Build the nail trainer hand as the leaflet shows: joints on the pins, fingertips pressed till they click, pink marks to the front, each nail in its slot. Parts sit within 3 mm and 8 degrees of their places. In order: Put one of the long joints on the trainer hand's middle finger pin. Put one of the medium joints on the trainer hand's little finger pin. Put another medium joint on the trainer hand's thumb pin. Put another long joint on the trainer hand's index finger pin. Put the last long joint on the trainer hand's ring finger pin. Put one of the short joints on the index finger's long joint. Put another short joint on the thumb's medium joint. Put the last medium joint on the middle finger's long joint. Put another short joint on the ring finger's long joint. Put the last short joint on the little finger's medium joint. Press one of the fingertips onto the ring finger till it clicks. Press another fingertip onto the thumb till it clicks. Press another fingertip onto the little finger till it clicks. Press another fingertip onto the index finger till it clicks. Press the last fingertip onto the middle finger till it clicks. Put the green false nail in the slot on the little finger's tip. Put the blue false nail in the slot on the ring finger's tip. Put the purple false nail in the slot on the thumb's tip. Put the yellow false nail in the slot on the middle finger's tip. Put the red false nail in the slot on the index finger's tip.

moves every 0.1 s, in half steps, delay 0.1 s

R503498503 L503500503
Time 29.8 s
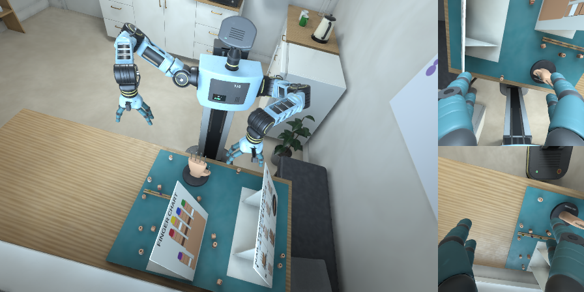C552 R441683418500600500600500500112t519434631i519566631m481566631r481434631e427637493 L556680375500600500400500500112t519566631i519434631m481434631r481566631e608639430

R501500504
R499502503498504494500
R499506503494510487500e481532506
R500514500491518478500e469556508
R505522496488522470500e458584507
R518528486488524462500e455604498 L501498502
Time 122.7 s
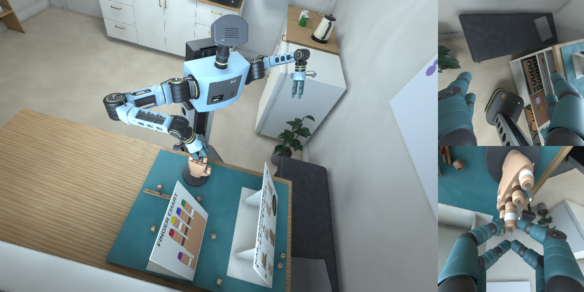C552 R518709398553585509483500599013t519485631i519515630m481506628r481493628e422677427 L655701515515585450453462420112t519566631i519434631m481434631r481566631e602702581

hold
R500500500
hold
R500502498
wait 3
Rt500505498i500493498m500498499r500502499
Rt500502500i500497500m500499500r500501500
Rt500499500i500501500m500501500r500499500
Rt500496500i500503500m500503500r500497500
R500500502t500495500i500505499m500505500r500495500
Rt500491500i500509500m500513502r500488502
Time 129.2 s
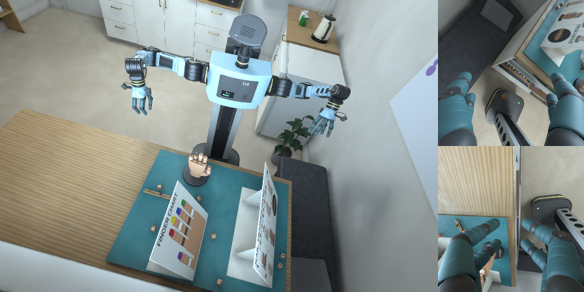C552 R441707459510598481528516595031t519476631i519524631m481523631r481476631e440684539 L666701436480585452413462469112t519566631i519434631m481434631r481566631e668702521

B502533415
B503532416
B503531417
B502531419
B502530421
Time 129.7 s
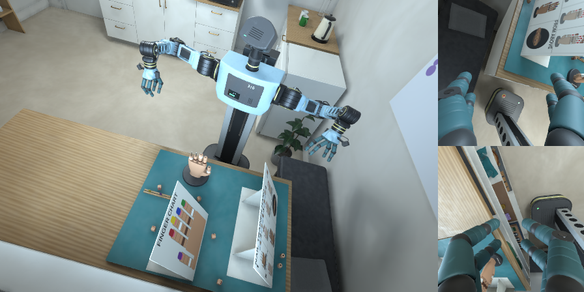C552 R446707494503598479556516581031t519476631i519524631m481523631r481476631e471684570 L654701402466585461408462498112t519566631i519434631m481434631r481566631e682702481

B502528424
B502527428
B502526432
B502524436
B501522441
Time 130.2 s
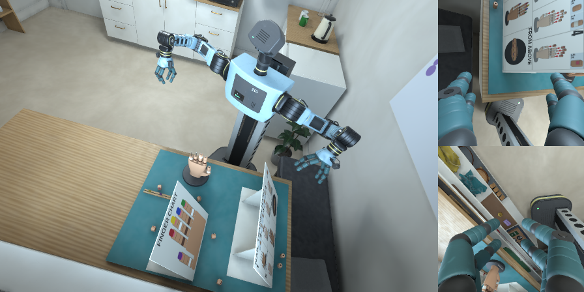C552 R460707521497598478577516562031t519476631i519524631m481523631r481476631e504684588 L634701376456585472411462523112t519566631i519434631m481434631r481566631e683702444

B501520447
B501518453
B500516459
B500514465
B500511471
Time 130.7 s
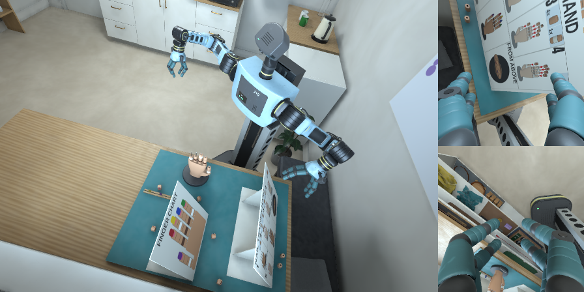C552 R473707538493598479587516546031t519476631i519524631m481523631r481476631e530684595 L616701361452585481417462540112t519566631i519434631m481434631r481566631e678702420

B500508478
B500505485
B501503492
hold
hold
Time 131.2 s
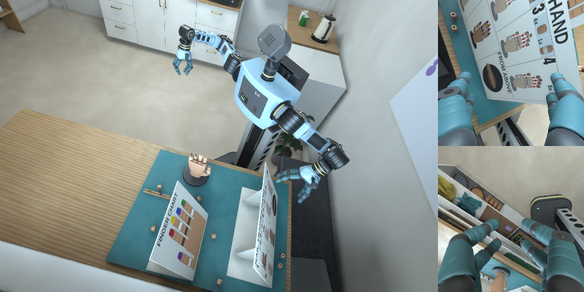C552 R479707543492598480590516540031t519476631i519524631m481523631r481476631e540684596 L609701357450585484420462546112t519566631i519434631m481434631r481566631e675702410

hold
hold
E502500
E518496
E547491
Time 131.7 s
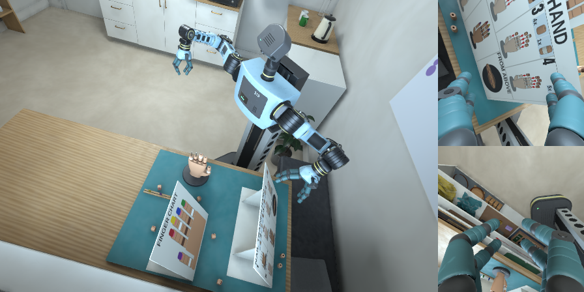C552 R479707543492598480590516540031t519476631i519524631m481523631r481476631e540684596 L609701357450585484420462546112t519566631i519434631m481434631r481566631e675702410

E582484
E610479
E624476
E620476
E599480
